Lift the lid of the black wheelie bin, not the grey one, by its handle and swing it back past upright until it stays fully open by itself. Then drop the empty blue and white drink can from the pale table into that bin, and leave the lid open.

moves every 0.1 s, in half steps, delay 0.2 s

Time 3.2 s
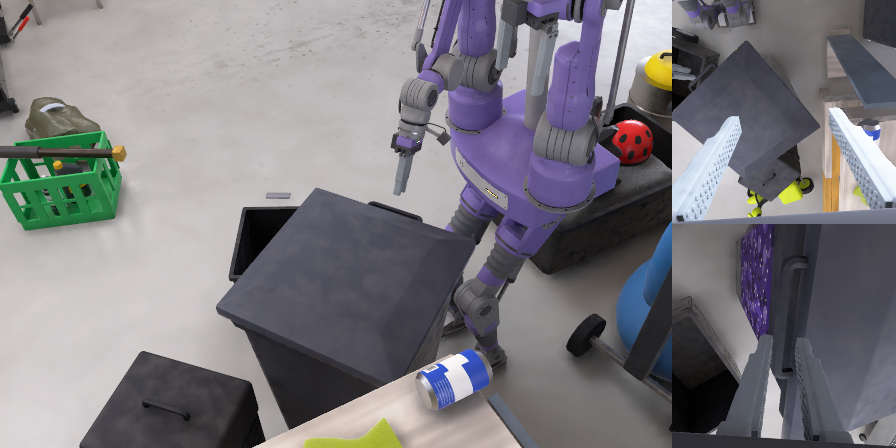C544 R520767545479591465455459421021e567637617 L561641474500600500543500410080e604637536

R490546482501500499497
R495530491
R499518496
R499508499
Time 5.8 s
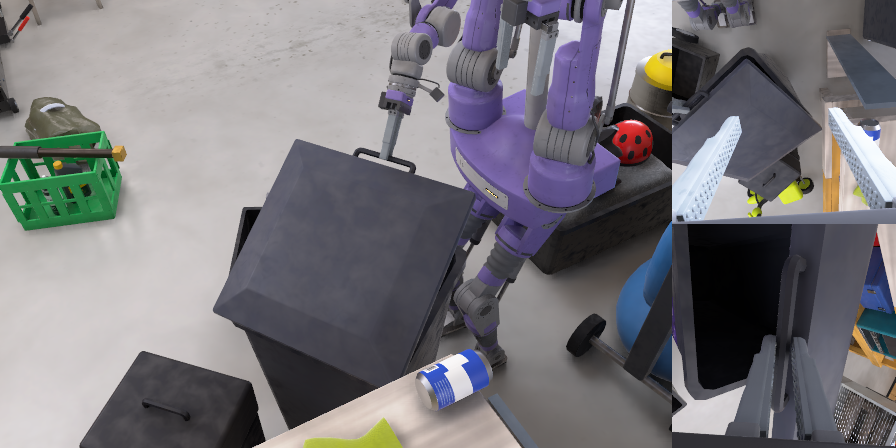C544 R509718525472573438465432436014e587640641 L561641474500600500543500410080e604637536

R464408439481500509500
R462412434481500509500
R461416433481498506500
R460420428483498508500
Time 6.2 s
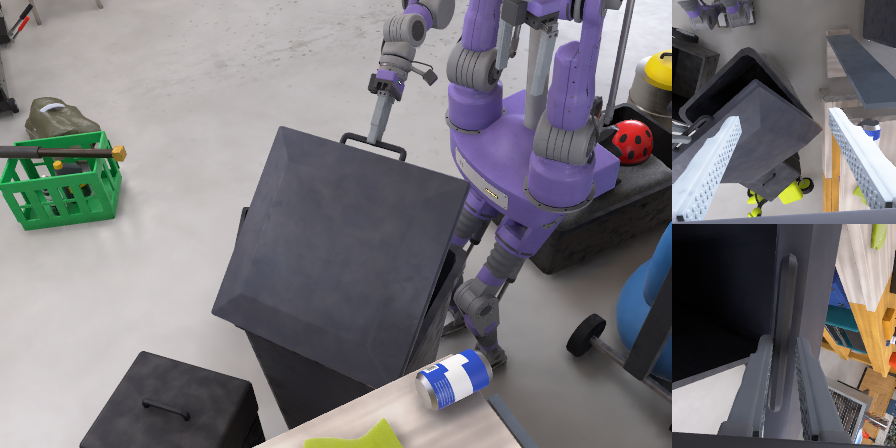C544 R501699513468563429469422445020e583639638 L561641474500600500543500410080e604637536

R457424425481498509500
R456428421481498509500
R455432420481498509500
R453438418481498509500
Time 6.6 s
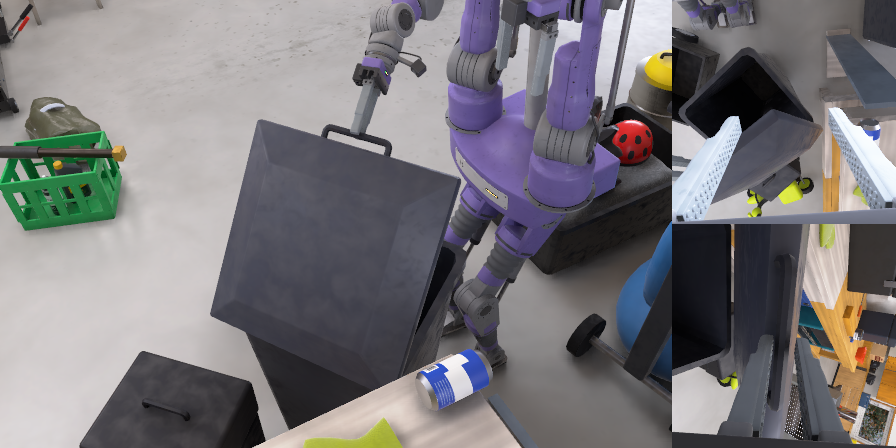C544 R492682497466552421474415455020e576637629 L561641474500600500543500410080e604637536

R452444417483498508500
R449448414484498509500
R450454411482496510500
R448460409481496509500
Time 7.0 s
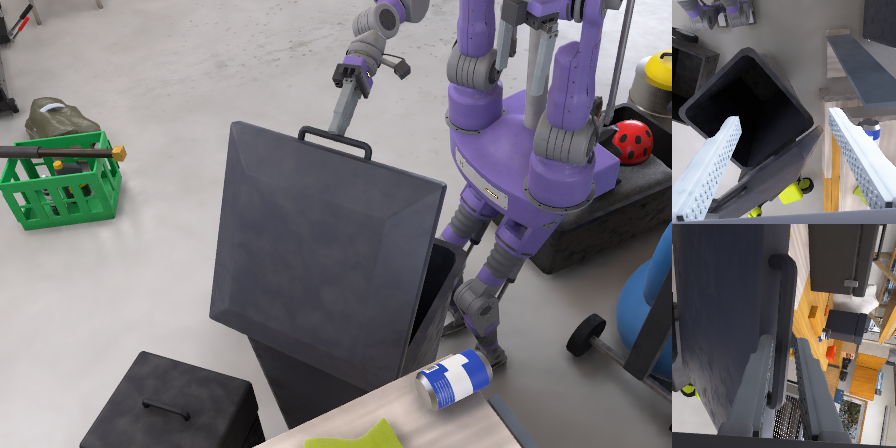C544 R482670479465540415480408465019e566637615 L561641474500600500543500410080e604637536

R447466408483498508500
R447472405484498509500
R447478405484498509500
R447484405484498509500
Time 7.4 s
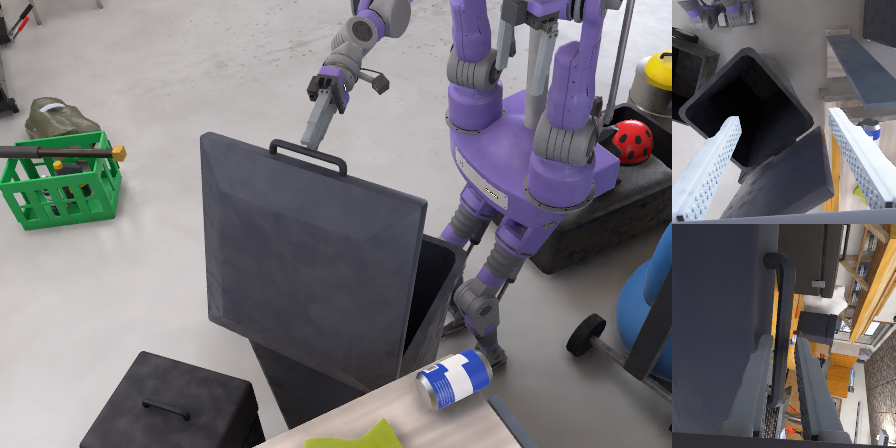C544 R471662459465527410486404476019e554641599 L561641474500600500543500410080e604637536

R447488405481498509500
R451494410483496508500
R453500418485496508500
R460502431488498508500
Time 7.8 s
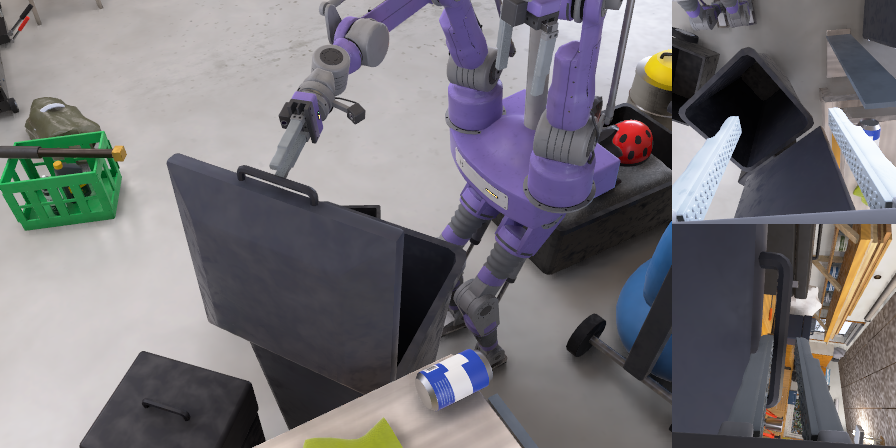C544 R460660439466514407492401488019e542652582 L561641474500600500543500410080e604637536

R468504443490500507500
R476504455491500505500
R482506465493498504500
R488504481
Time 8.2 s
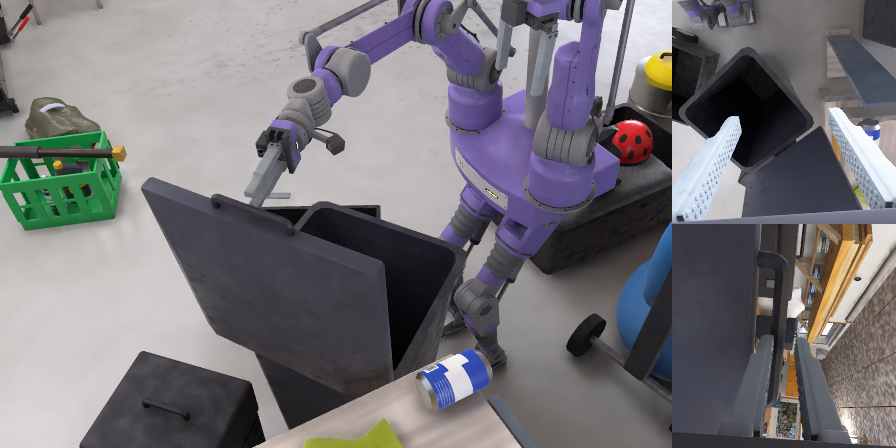C544 R452661426466506406497400495019e534666569 L561641474500600500543500410080e604637536

hold
hold
hold
R509498519 L498518480
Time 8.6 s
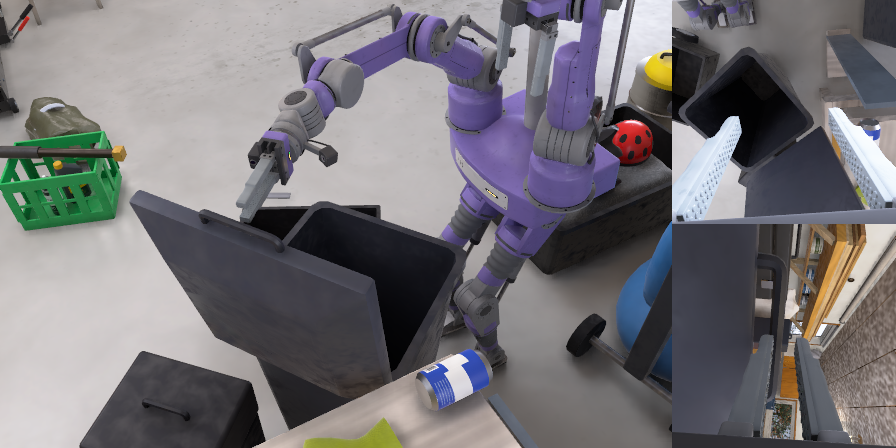C544 R451661424467504406498400497019e532670566 L561641474500600500543500410080e604637536

R515498543500500500540 L492536459500500503500
R519498569500502500540 L489550440498500504500
R519496587500504500540 L484558428497500505500
R506496602500508500540 L479562420497500505500
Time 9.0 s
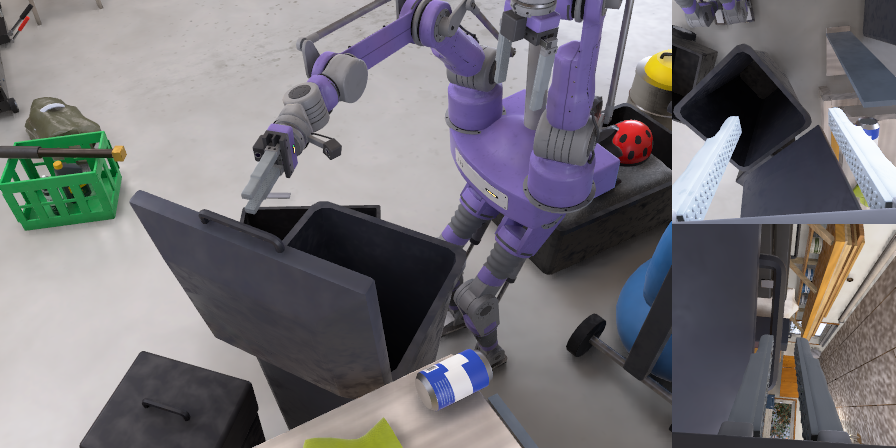C544 R453661432466504406498400497029e537660574 L559648466498600500543501410080e604637537

R490498609500514500537 L475560415
R473500608501516499500 L472560412497498503500
R458502605501516499500 L471558411497498505500
R446502602500516500500 L471556413497500505500
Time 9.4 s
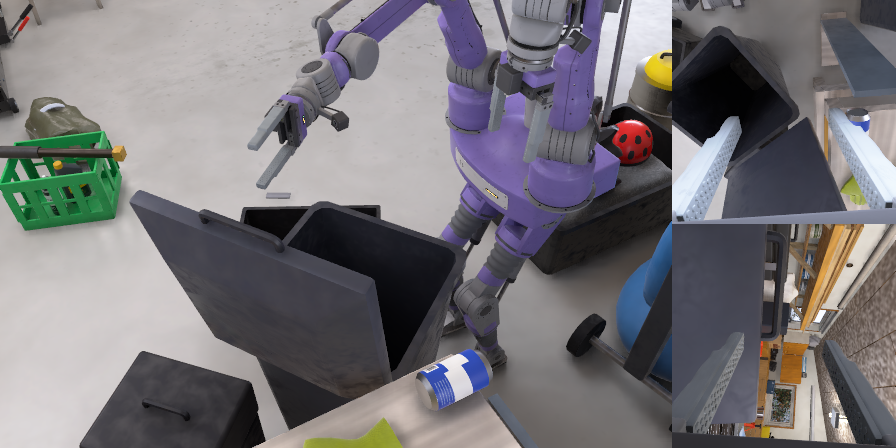C544 R452660455458504409498400497080e545647591 L554661448495600498544501410080e601638531

R440502597500516500500 L469556412497500505500
R433502590500516500500 L469558412496500504500
R433502581500516500500 L468558413496500504500
R441502566500514500500 L466558415497500505500
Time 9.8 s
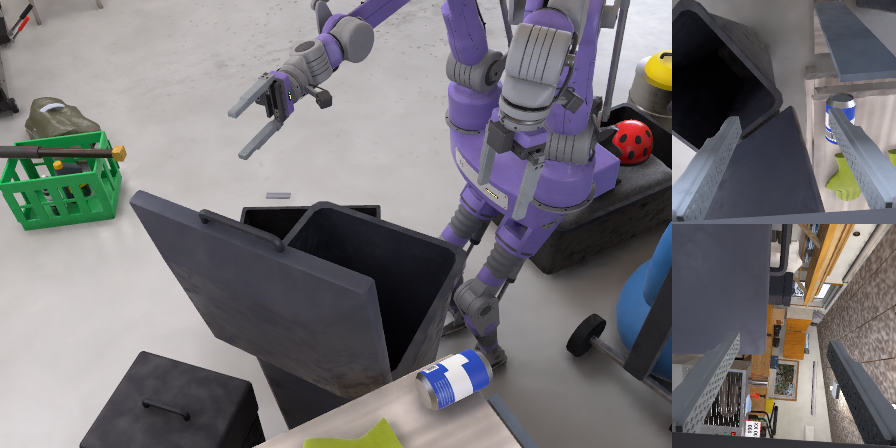C544 R440661476448504415497400497080e548643599 L548673430491600496544500410080e596640519

R455502549500510500500 L466560415497500505500
R475500526 L468562416497498505500
R490500509 L468564419497498505500
L469568423497500505500
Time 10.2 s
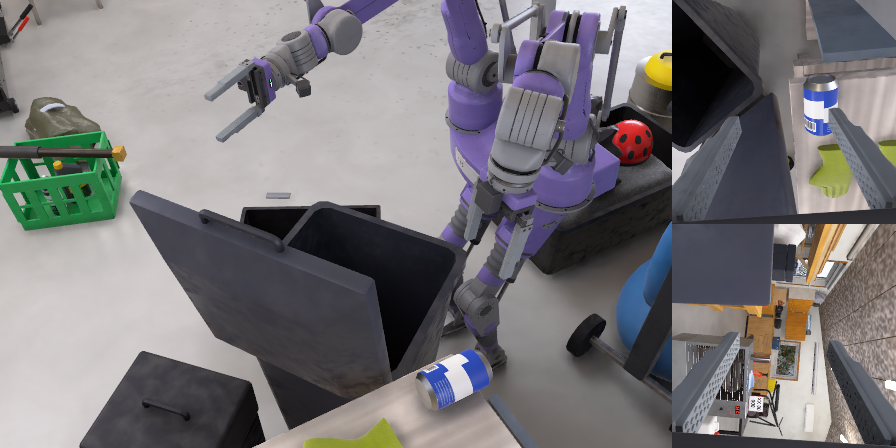C544 R430661487442504418497400498080e547643601 L541686412488599495544500410080e591646506

L470572428497500505500
L474576438
L476576449
L483568467499500501500
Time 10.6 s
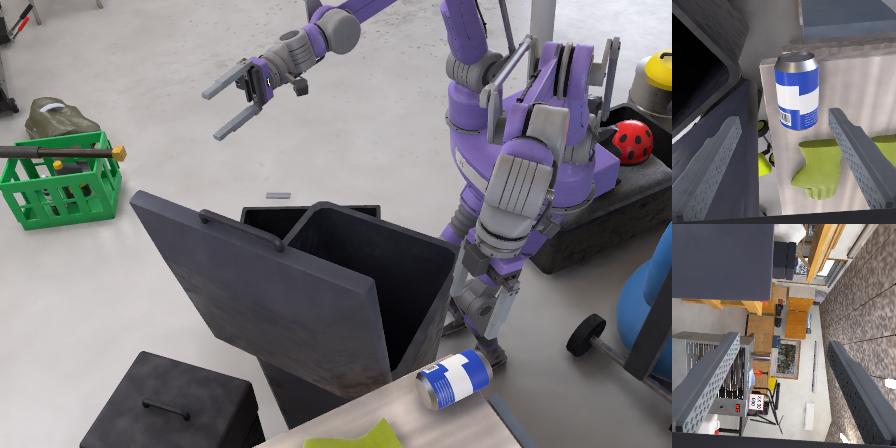C544 R430661487442504419497400498080e547643601 L535702396485599493544501410080e587655494

L490556482
L496532496
L499510499
hold
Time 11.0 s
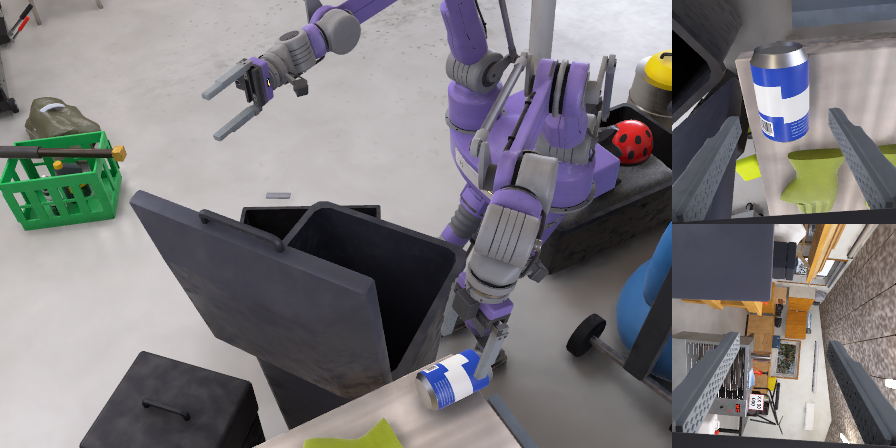C544 R430661487442504419497400498080e547643601 L532713392484598493544500410080e585657491

hold
L497526500
L492552500500502500500
L489570497
L488574495500502500500
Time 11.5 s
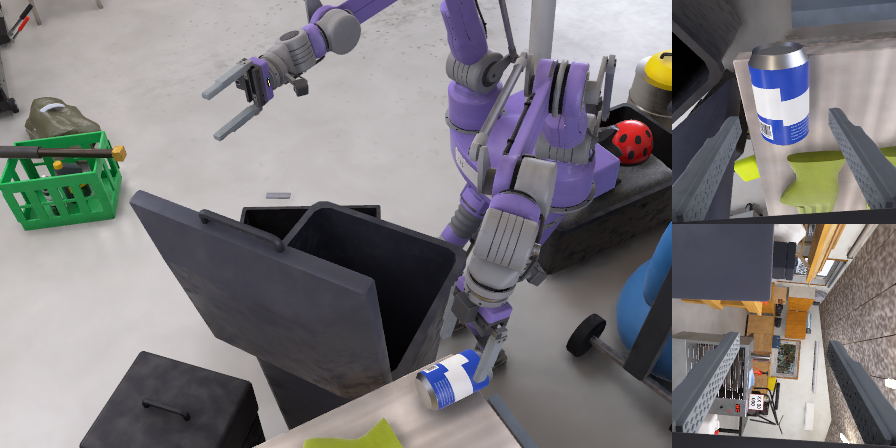C544 R430661487442504419497400498080e547643601 L532717391484598492544500410080e585658491

L490564495
L492548497500500500472
L496528498
hold
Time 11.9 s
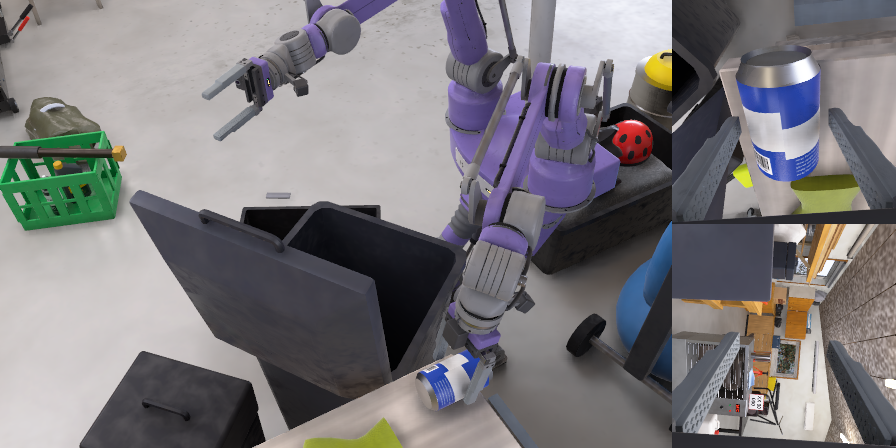C544 R430661487442504419497400498080e547643601 L529731390484598493543500410080e583660489

L500502500
hold
hold
hold
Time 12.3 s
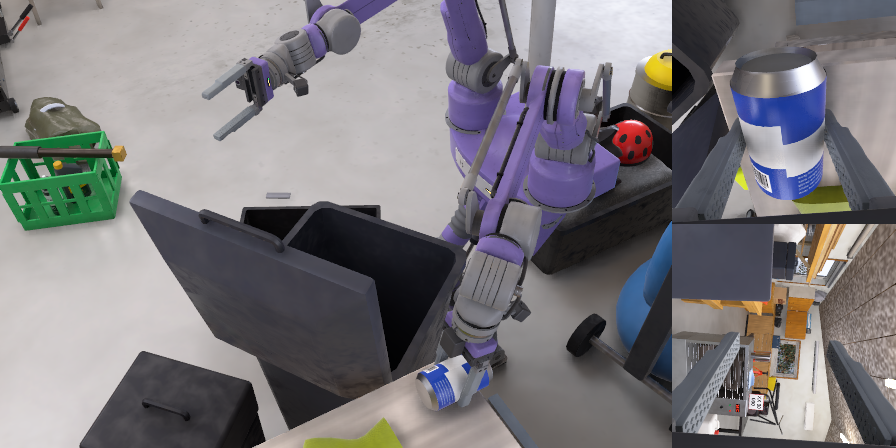C544 R430661487442504419497400498080e547643601 L529734390484598493543500410062e583660489

hold
L500476500
L500448503
L503426516
L504418534
L501430564499500499500
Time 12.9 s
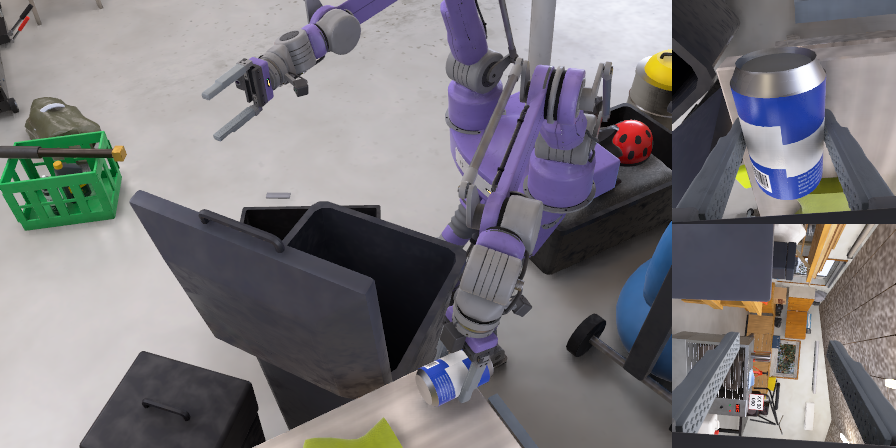C544 R430661487442504419497400498080e547643601 L529726391484598493543500410062e584658490

L497452589
L489476604500500497500
L483490610504500496500
L474500609504502496500
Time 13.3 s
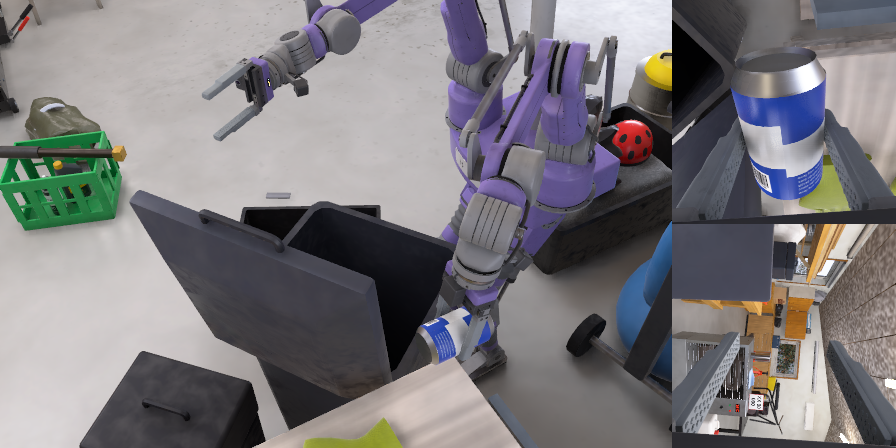C544 R430661487442503419497400498080e547643601 L529713406485598492543499410062e588648505

L470504607504502496500
L466508606503500495500
L463510606
L462516604502500496500
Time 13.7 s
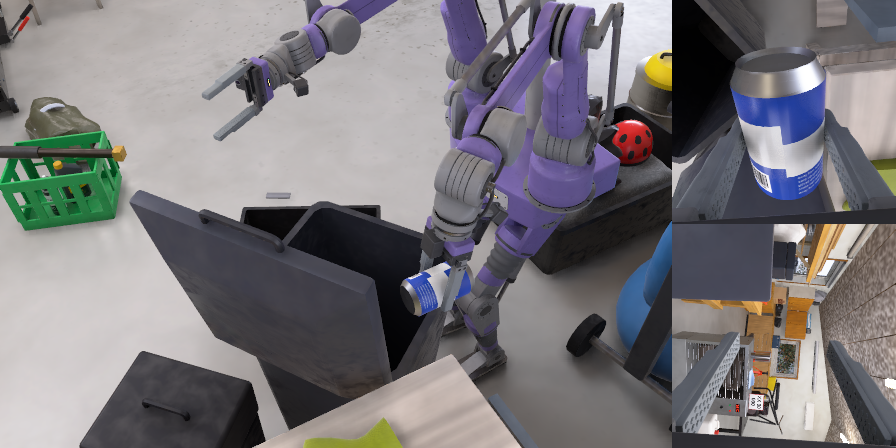C544 R430661487442504419497400498080e547643601 L523714429488599494543500410062e591642519

L462518601504500496500
L461524600504500496500
L459528598
L459536598502500496500
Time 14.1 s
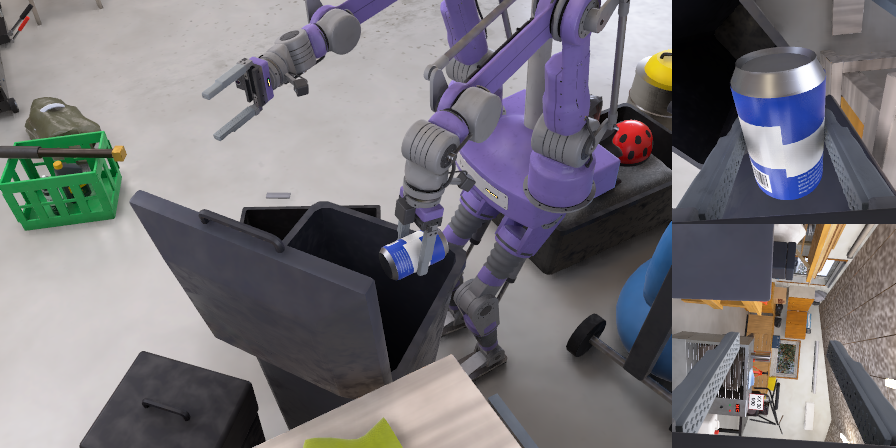C544 R430661487442504419497400498080e547643601 L515717451491599495543500410062e594639527

L459542596503500495500
L460554587504500496500
L465568577503500497500
L471582566503500497500
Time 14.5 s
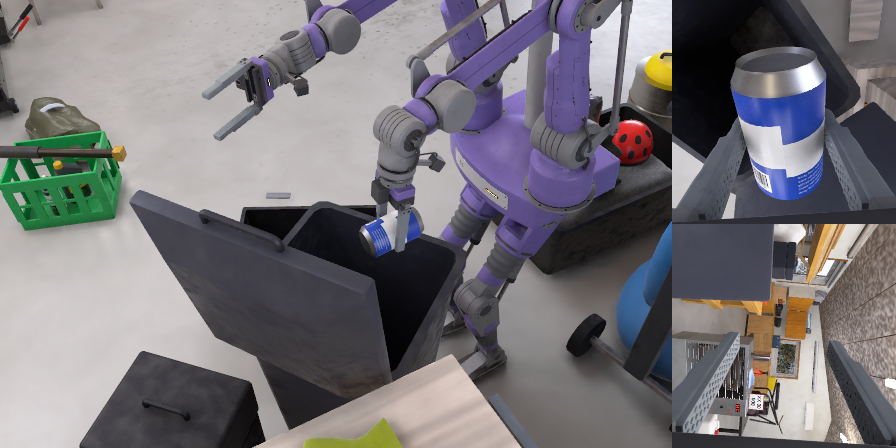C544 R430661487442504419497400498080e547643601 L507725471494600496543499410062e594639529

L476592554504500496500
L482600537503500495500
L489604526
L493608517503500497500
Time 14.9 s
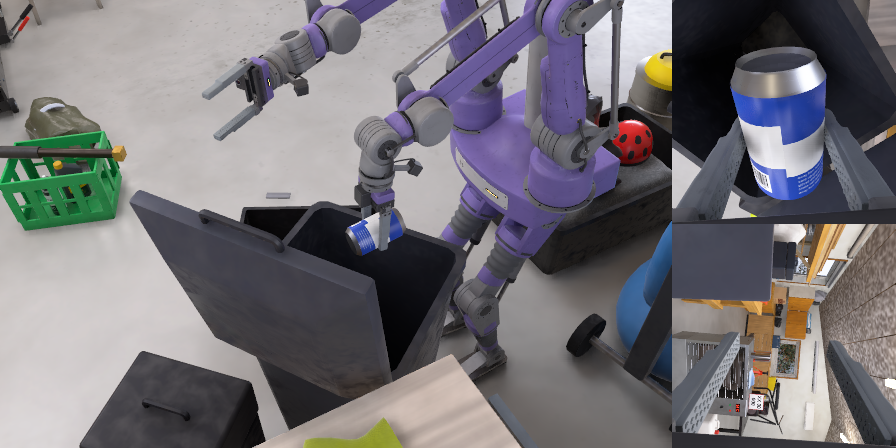C544 R430661487442504419497400498080e547643601 L501743484497600498543500410062e586642527

L497608511503502497500
L497604505502500496500
L499598501
L500582500
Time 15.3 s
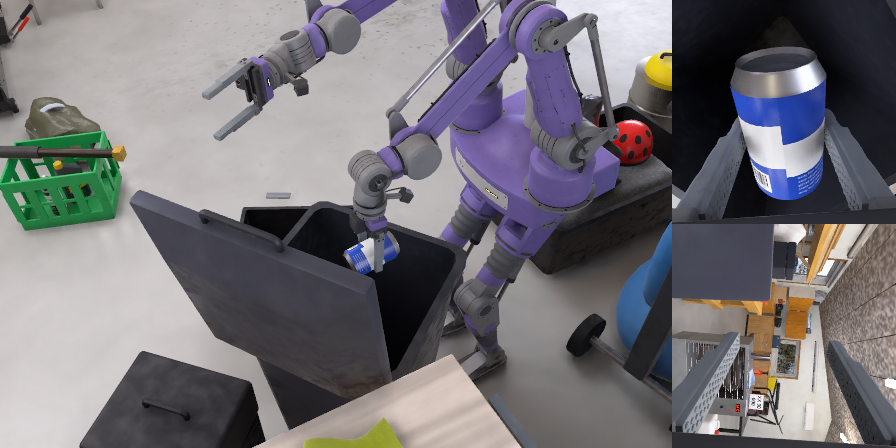C544 R430661487442504419497400498080e547643601 L499767488499600500543500410062e574648522

L500562500
L500532500
L500510500
hold
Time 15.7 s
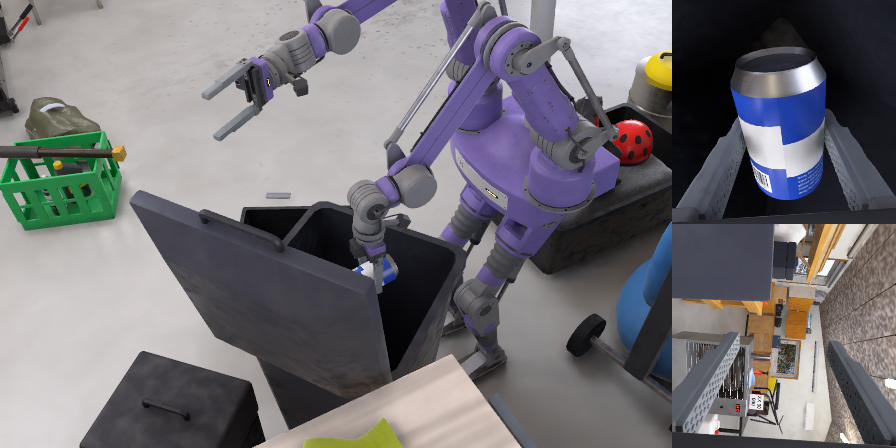C544 R430661487442504419497400498080e547643601 L499783488500600500543500410062e565654518

hold
L500500500500500500518
hold
hold
hold
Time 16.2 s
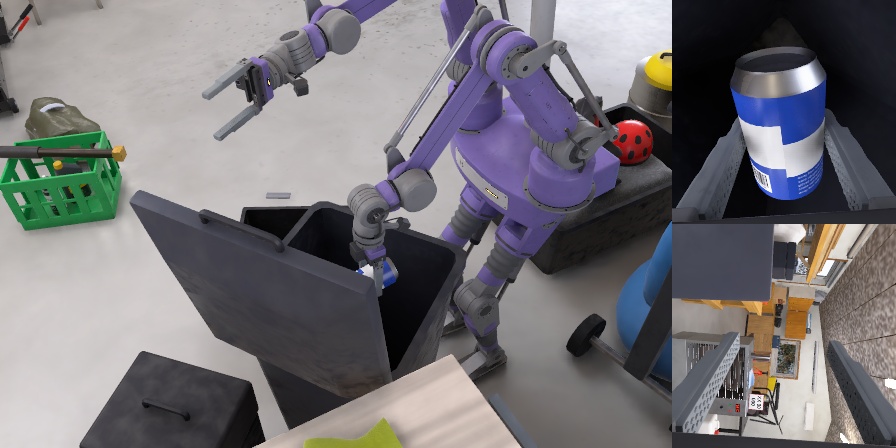C544 R430661487442504419497400498080e547643601 L499783488500600500543500410062e565654518

hold
hold
L501486501
L501462501
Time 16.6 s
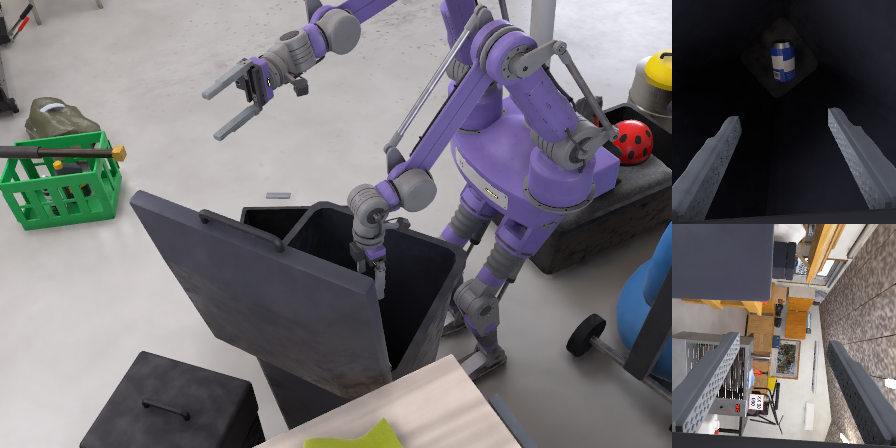C544 R430661487442504419497400498080e547643601 L499783488500600500543500410080e565654518

L503438503
L505418509501500499500
L509408516
L513404521502500496500
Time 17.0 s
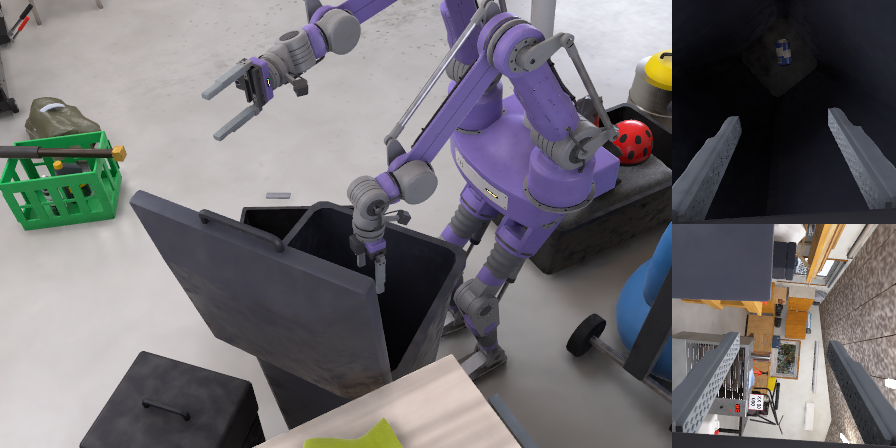C544 R430661487442503419497400498080e547643601 L500773488500600500543500410080e573649521

L517404528503502495500
L521404535503502495500
L525410542503500495500
L527416548
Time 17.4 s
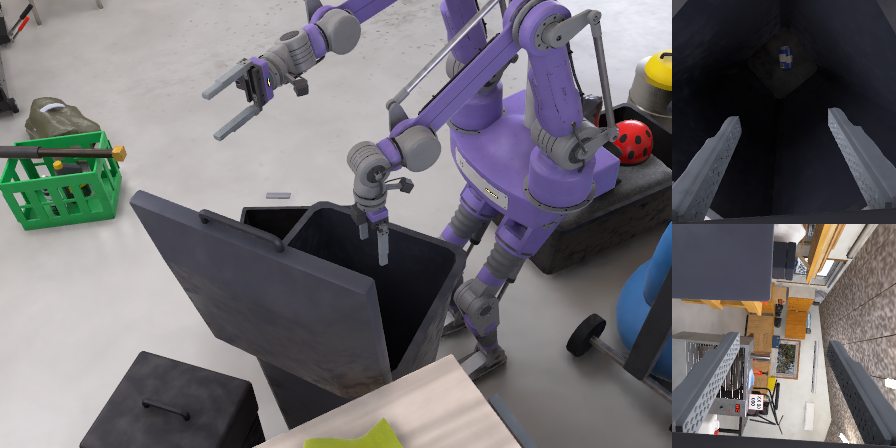C544 R430661487442503419497400498080e547643601 L503753493503600502543500410080e585642528

L527428545502500496500
L525444540502500496500
L517464528502500496500
L508484515
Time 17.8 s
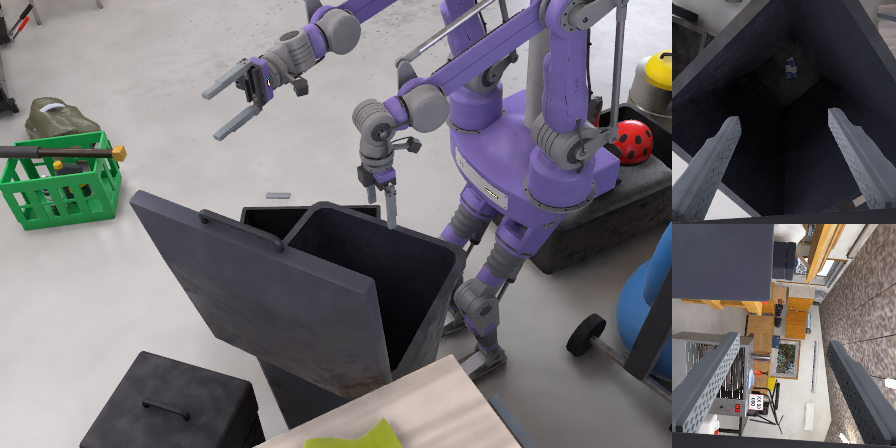C544 R430661487442503419497400498080e547643601 L508736503507600503543500410080e597638533

hold
hold
hold
hold
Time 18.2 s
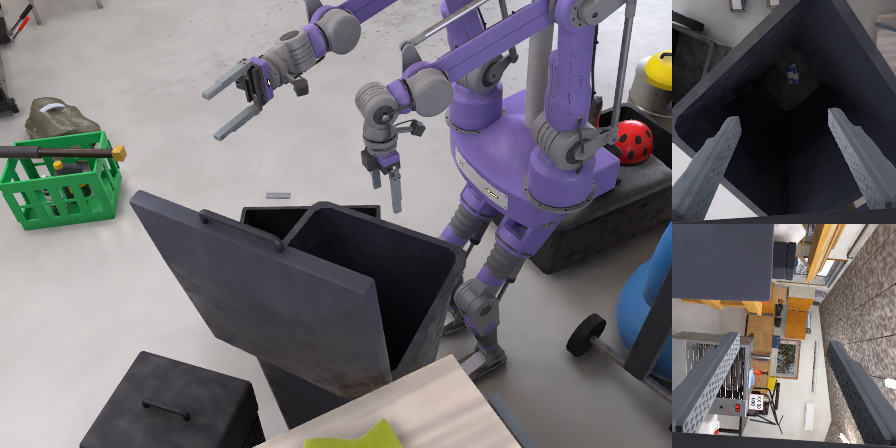C544 R430661487442504419497400498080e547643601 L510733506508600503543500410080e599638534

hold
hold
hold
hold
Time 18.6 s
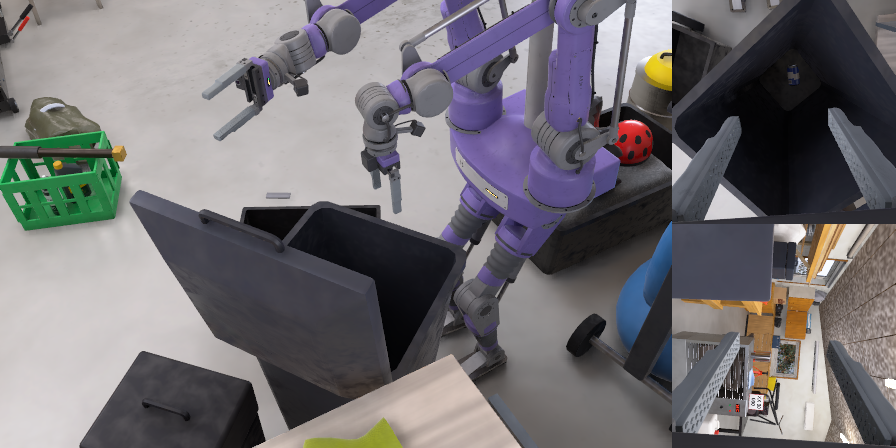C544 R430661487442504419497400498080e547643601 L510733506508600503543500410080e599638534

hold
hold
hold
hold
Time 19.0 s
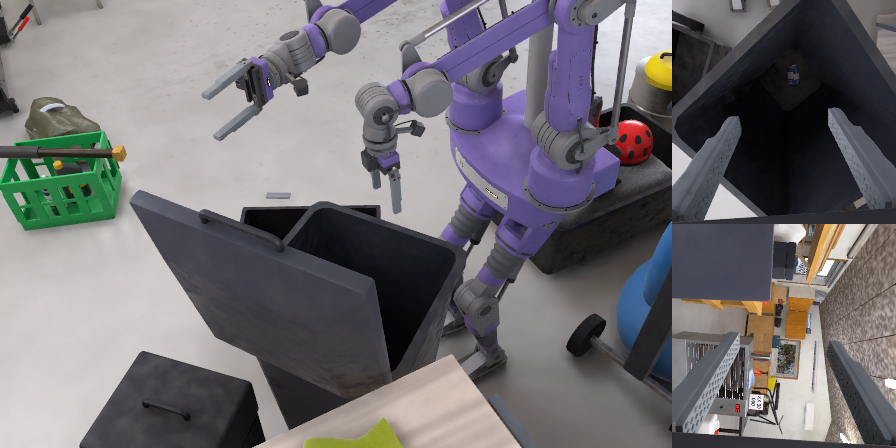C544 R430661487442504419497400498080e547643601 L510733506508600503543500410080e599638534

done
